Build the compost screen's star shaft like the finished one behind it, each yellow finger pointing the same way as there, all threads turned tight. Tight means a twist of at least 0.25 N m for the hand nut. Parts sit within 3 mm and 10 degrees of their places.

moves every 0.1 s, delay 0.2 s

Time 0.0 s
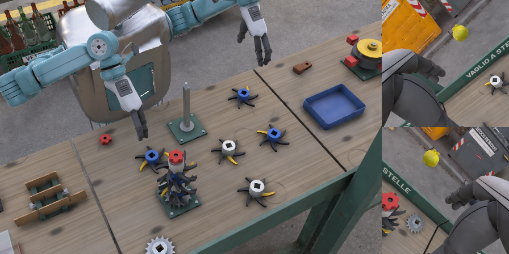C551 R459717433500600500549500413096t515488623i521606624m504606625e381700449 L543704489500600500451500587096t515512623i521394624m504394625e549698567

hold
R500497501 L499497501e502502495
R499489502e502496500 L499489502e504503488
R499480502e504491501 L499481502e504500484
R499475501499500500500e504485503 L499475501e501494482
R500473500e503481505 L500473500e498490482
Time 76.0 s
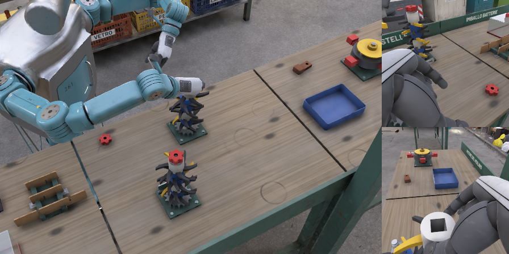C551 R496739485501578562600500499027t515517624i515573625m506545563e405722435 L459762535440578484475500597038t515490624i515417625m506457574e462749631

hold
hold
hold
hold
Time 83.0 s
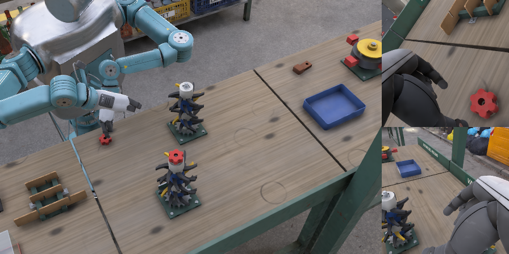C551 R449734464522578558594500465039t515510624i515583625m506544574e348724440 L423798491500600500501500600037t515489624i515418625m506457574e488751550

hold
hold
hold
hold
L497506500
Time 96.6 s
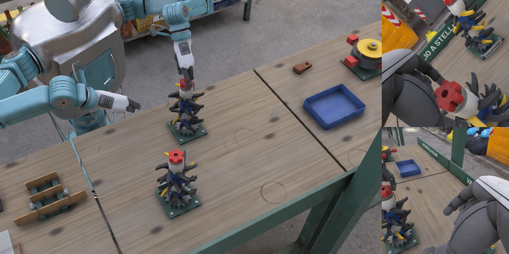C551 R449735464522578558594500465039t515510624i515583625m506544574e347723440 L492752509500600500463500593041t515489624i514410625m507456574e508733594

Li501508500
L499500501500500500500i500509500
Li500510500
Li500510500
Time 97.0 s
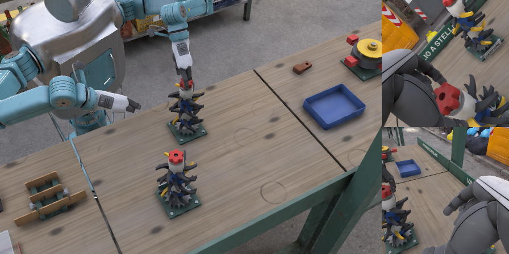C551 R449735464522578558594500465039t515510624i515583625m506544574e347723440 L491752509500600500463500593040t515489624i516412625m507456574e508733593

Li500511500
L498500502500499500500i500512499
L492501504500498500500
L488501507500497500500i500513499
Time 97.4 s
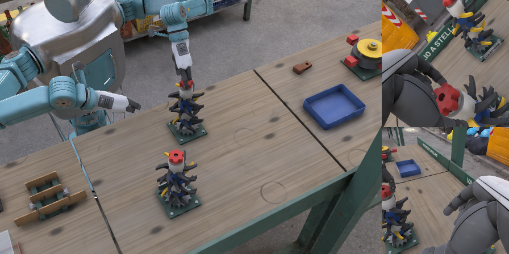C551 R449735464522578558594500465039t515510624i515583625m506544574e347723440 L490752509500600500463500593040t515489624i516413625m507456574e508733593

L489500510500497500500
L492500513500496500500i500511500
L496500514500496500500
L500500515501496500500i499505500
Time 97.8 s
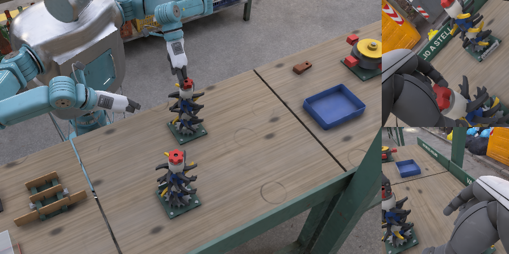C551 R449735464522578558594500465039t515510624i515583625m506544574e347723440 L486752510500600500461501592036t515489624i516420625m507456574e508732593

L503500514501497500500i499501500
L507500512500497500500i499498500
L510500509500496501500i498496500
L512500506500496501500i498495500
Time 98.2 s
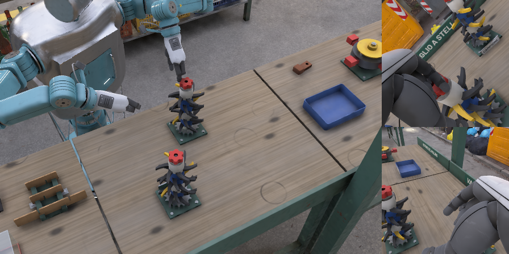C551 R449735464522578558594500465039t515510624i515583625m506544574e347723440 L485752516500600500456500590033t515489624i516426625m507456574e508732597

L513500502500497500500i498493500
L514501498500497499500i499492500
L513501494500496500500i499491500
L511501490i500490500
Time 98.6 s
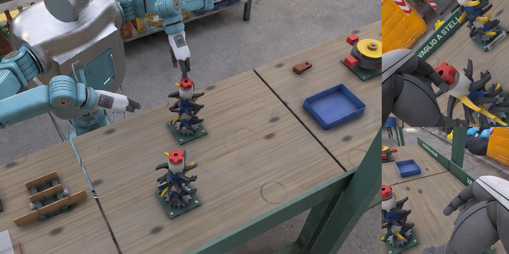C551 R449735464522578558594500465039t515510624i515583625m506544574e347723440 L489752519500600500452500588034t515489624i515425625m507456574e508733601

L507502486500497500500i500489500
L503502484500497500500i501489500e499496487
L497501483500498500500
L493500484500498500500
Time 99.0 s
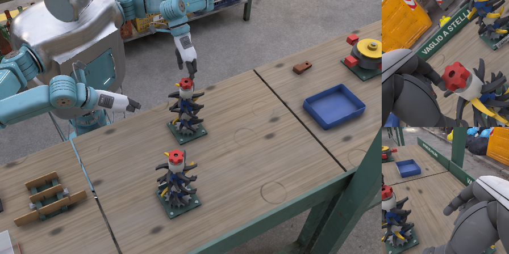C551 R449735464522578558594500465039t515510624i515583625m506544574e347723440 L494752516500600500447500585036t515489624i514420625m507456574e508733599

L490500486500497500500
L488500490500497500500i502501501
L486500493500498500500i502503501
L485500497500498500500i502506501
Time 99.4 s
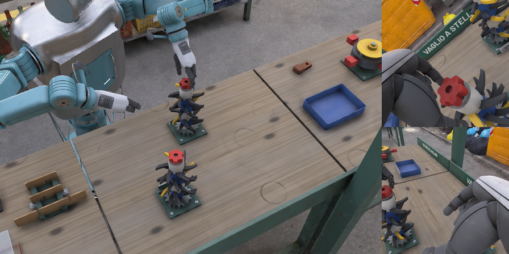C551 R449734464522578558594500465039t515510624i515583625m506544574e347723440 L493752510500600500443500582041t515489624i514411625m507456574e508731592

L485500501500497500500i501507500
L487500505500497500500i501509500
L489500509500497500500i500509500
L492500512500497500500i500509500
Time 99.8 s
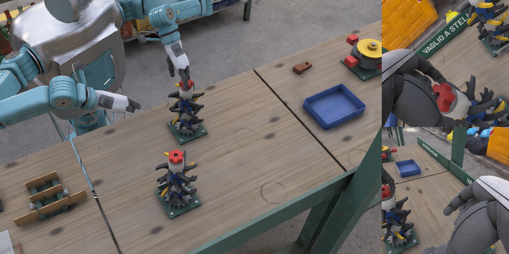C551 R449735464522578558594500465039t515510624i515583625m506544574e347723440 L487753508500600500440500580041t515489624i516411625m507456574e507730588

L496500514500497500500i499509500
L501501515501497500500
L505501514501496500500i498504500
L508500511500496500500
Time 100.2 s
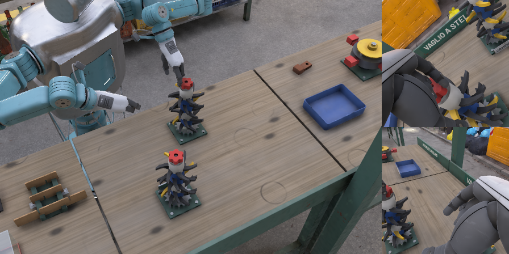C551 R449735464522578558594500465039t515510624i515583625m506544574e347723440 L483753511500600500438500578038t515489624i517417626m507456574e507729589

L511500508500496500500i498499500
L514500505500496500500i498497500
L515501501500497500500i498495500
L515501497500497500500i498492500
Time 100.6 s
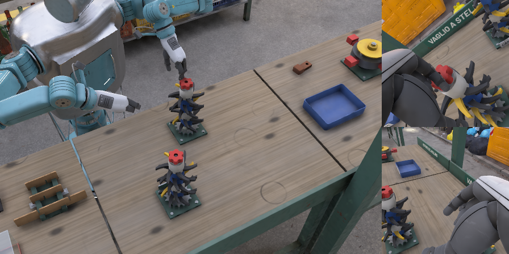C551 R449735464522578558594500465039t515510624i515583625m506544574e347724440 L485753517500600500434500575034t515489624i516424625m507456574e508730593

L514501493500496500500i499490500
L511501488500497500500i500488500
L506501485500497500500i500488500e498496490
L501501483500498500500i501490500
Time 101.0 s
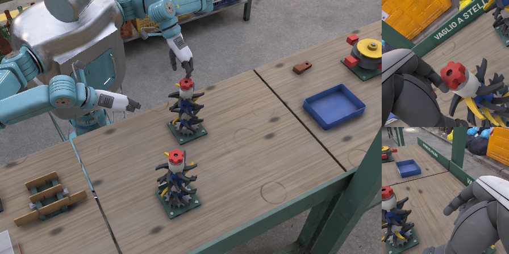C551 R449734464522578558594500465039t515510624i515583625m506544574e347723440 L491753517500600500430500571034t515489624i514424625m507456574e508730594

L497500483500498500500i502495500
L496500486500498500500i503499500
L495500490500498500500i503501500
L498501493i502504500
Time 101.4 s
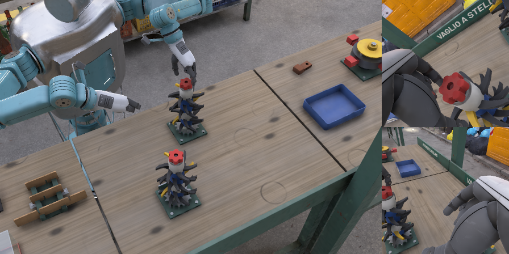C551 R449735464522578558594500465039t515510624i515583625m506544574e347723440 L492753511500600500427500568040t515489624i513412625m507456574e507729589

L506501492i502506500
L510501493i501506500
L507501496500500500500i500504500
Li499502500
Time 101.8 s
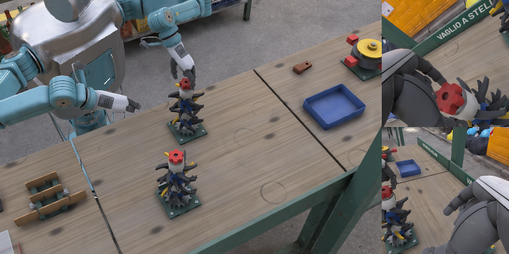C551 R449735464522578558594500465039t515510624i515583625m506544574e347723440 L492753507500600500425500567039t515489624i516414625m507456574e506729585

hold
hold
L500500500500489500500e498492496
L500500500500481500500t500498500i500503500e494482491
L500499499500486500500t500496500i500505500
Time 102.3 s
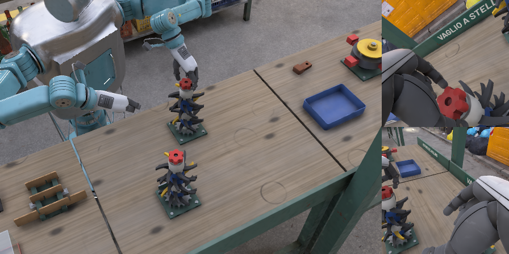C551 R449735464522578558594500465039t515510624i515583625m506544574e347723440 L494753506500600500425500567037t515489624i515418625m507456574e506729585

L500498500500494500500t500496500i500505500
L501500501t500496500i500504500
Lt500496500i500504500
Lt500496500
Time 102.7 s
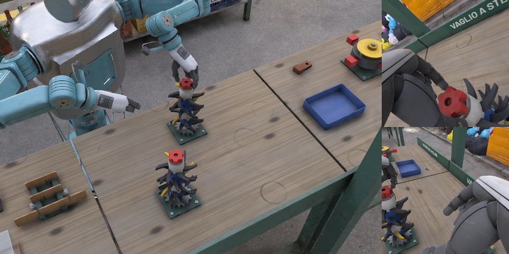C551 R449734464522578558594500465039t515510624i515583625m506544574e347723440 L494753506500600500414500551032t515486624i515422625m507456574e504724582

Lt500496500i499504500
Lt500496500
Lt500496500i500503500
Lt500496500i500504500
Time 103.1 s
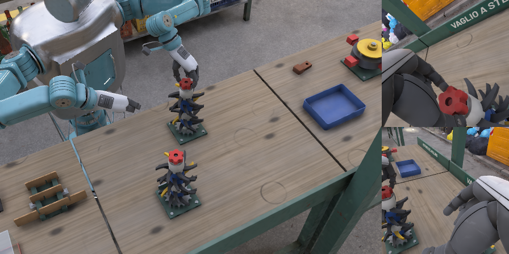C551 R449735464522578558594500465039t515510624i515583625m506544574e347723440 L494753506500600500414500551025t515482624i515426625m507456574e504724582

Lt500501500
Lt500496500
Lt501489498i502509498m500500498
Lt501482496i502515496m500500497
L500500500500502500500i502516496m500500497
L500500499500512500500t501482496i502517496m500500497
L500500499500524500500t501485497i502514497m500500497
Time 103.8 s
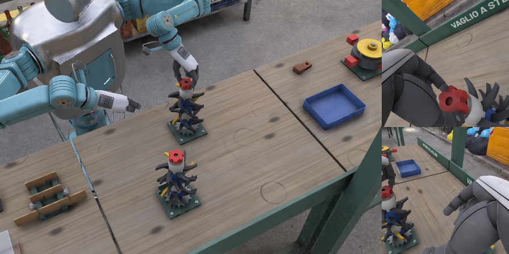C551 R449735464522578558594500465039t515510624i515583625m506544574e347723440 L494753506500600500414500551019t515477624i515430625m507456572e504724582

L500500500500531500500t501487497i502511498m500500497
L499500500500533500500t501491498i501508499m500500497
L499500500500534500500m500500497
L500500499500535500500m500500497e504510516
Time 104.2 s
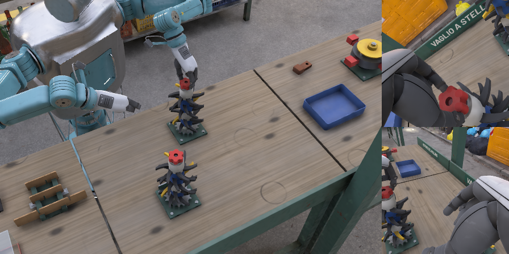C551 R449735464522578558594500465039t515510624i515583625m506544574e347723440 L494753506500600501437500578019t515477624i515430625m507456568e506727588

L500500499500535501500m500500497
L500500500500535501500
L499500500500535500500
L499500500500535500500m500499499
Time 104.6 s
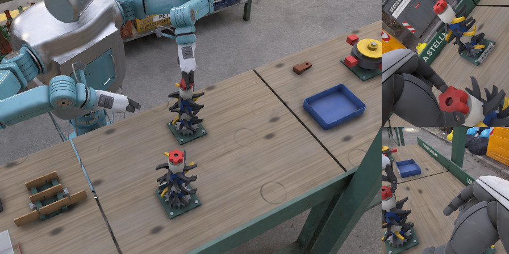C551 R449735464522578558594500465039t515510624i515583625m506544574e347724440 L494753506500600500484500599019t515478624i515430625m507456564e508732594

L499500500500535500500
L500500500500534500500
L500500500500534499500t499488498i502510498
L499500500500533499500t499490498i502508498
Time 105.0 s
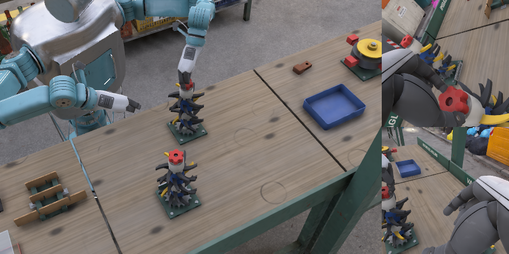C551 R449735464522578558594500465039t515510624i515583625m506544574e347723440 L494753506499600500535500594020t516478624i514430625m507455563e508737592

L499500500500528500500t498488498i502510498e496496480
L499500500500522500500t498486497i503513497
L499500500500512499500t498484496i503515496
Lt497482495i503517495
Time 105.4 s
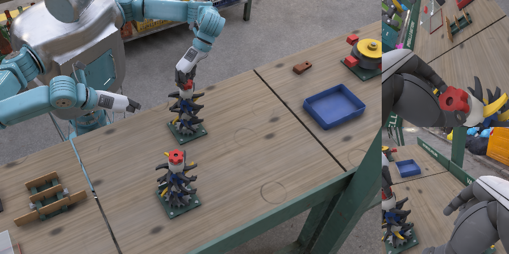C551 R449735464522578558594500465039t515510624i515583625m506544574e347724440 L494753506499600500571501570020t517477624i514430625m507455563e507738584

Lt496480495i503518495
Lt496479494i503519494
Lt497484496i503515496
Lt499495499i501505499
Lt500501500i500499500
Lt500501500i500499500
Lt500501500i500498500
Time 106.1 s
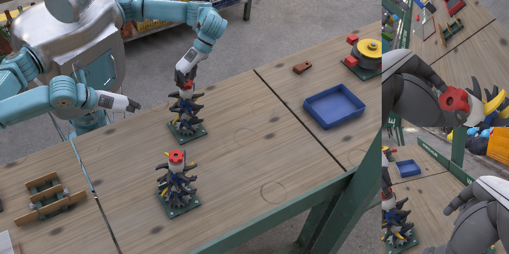C551 R449735464522578558594500465039t515510624i515583625m506544574e347724440 L494753506500600499576501565020t518478624i514431625m507455563e506737581

Lt500501500i500498500
Lt499505500i500494500m500500502
Lt498511500i501488500m500501505
Lt498509499i501491500m500502507
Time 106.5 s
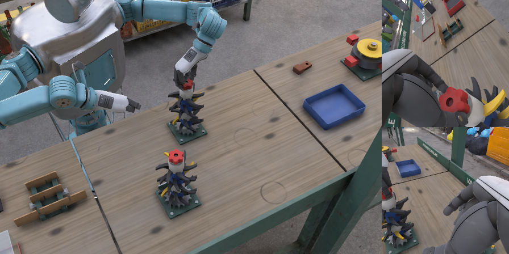C551 R449735464522578558594500465039t515510624i515583625m506544574e347724440 L494753506500600500576500565024t518481625i514427625m507455563e506737581

Lt498505500m500501507
Lt498500500m499500506
Lt499499500
L500500500500498500500m500500502
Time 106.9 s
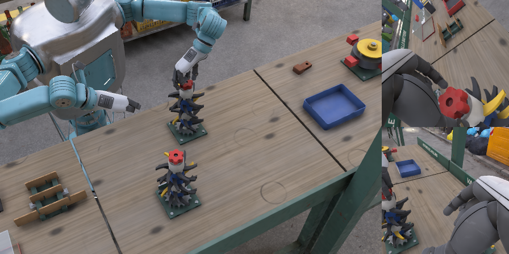C551 R449735464522578558594500465039t515510624i515583625m506544574e347724440 L494753506500600500576500565038t516490624i515418625m507457571e506737581

L500500500500488500500
L500500500500476500500
L500500501500470500500
L500500500500468500500
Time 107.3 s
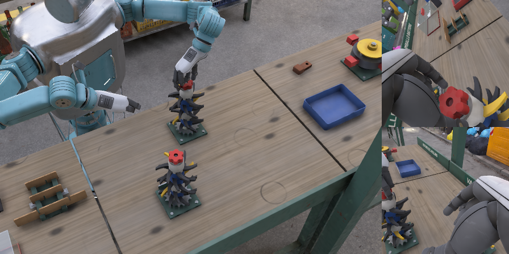C551 R449735464522578558594500465039t515510624i515583625m506544574e347724440 L494753506500600500567500574037t515489624i515418625m506457574e507737583

L500500500500468500500
L500500500500469501500
L500500500500469501500
L500500500500469500500
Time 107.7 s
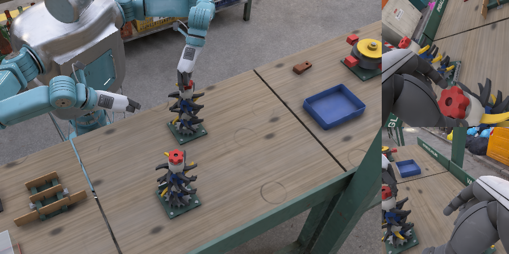C551 R449735464522578558594500465039t515510624i515583625m506544574e347724440 L494753506500600500526500596037t515489624i515418625m506457574e508736591

L500500500500469500500e499488505
L500500500499471500500
L500500500499481500500
hold
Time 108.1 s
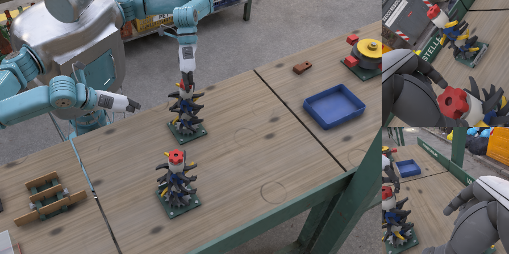C551 R449734464522578558594500465039t515510624i515583625m506544574e347724440 L494753506500600500481500598037t515489624i515418625m506457574e508733595

L500500500
Lt500497500i500503500
Lt500495500i500505500
Li500505500
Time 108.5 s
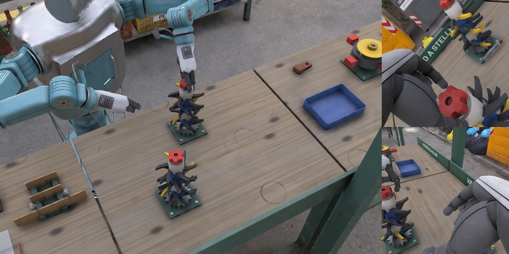C551 R449735464522578558594500465039t515510624i515583625m506544574e347724440 L494753506500600500470501595036t515489624i515418625m506457574e508731594

Lt500496500i500505500
Lt500496500i500505500
Li500505500
Lt500496500i500504500
